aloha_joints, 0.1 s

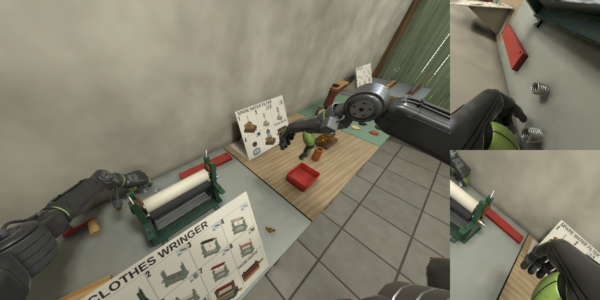R joints 111 83 -96 116 93 -65 10, 437 -333 338, 1 0 -100, 91 42 1, 50, tips 15 14 124, 21 79 126, 4 79 125, -13 80 122, -28 82 109. L joints 64 25 -81 31 119 -40 -91, 672 246 26, 31 12 -94, -40 92 -2, 28, tips 15 -17 124, 15 -77 125, 6 -43 74, -10 -40 66, -22 -39 60. Torso joints 473. Base. Head -14 40. Camera 106 -22 670, 75 -19 -64, -25 -97 0
[1.121, 0.435, -1.415, 0.540, 2.072, -0.699, -1.589, 0.30, 0.015, -0.017, 0.124, 0.015, -0.077, 0.125, 0.006, -0.043, 0.074, -0.010, -0.040, 0.066, -0.022, -0.039, 0.060, 1.941, 1.450, -1.677, 2.025, 1.619, -1.137, 0.172, 0.52, 0.015, 0.014, 0.124, 0.021, 0.079, 0.126, 0.004, 0.079, 0.125, -0.013, 0.080, 0.122, -0.028, 0.082, 0.109, 0.473, 0.000, 0.000, 0.000, -0.250, 0.690]

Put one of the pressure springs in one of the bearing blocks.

[1.121, 0.436, -1.416, 0.542, 2.071, -0.697, -1.587, 0.24, 0.015, -0.023, 0.124, 0.015, -0.072, 0.125, 0.006, -0.044, 0.075, -0.010, -0.040, 0.066, -0.021, -0.039, 0.060, 1.941, 1.450, -1.677, 2.024, 1.619, -1.137, 0.172, 0.52, 0.015, 0.014, 0.124, 0.021, 0.080, 0.126, 0.004, 0.079, 0.125, -0.013, 0.080, 0.122, -0.028, 0.082, 0.109, 0.473, 0.000, 0.000, 0.000, -0.250, 0.690]
